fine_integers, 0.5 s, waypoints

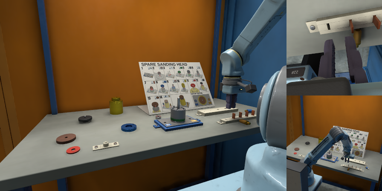R 415 -266 72, 0 0 -100, 5 -100 0, 15. Camera -29 265 229, 93 -31 -18, -32 -95 -1
41465,-26551,7192,31364,756,62,1512

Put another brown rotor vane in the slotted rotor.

40879,-28894,6093,31372,209,61,1500
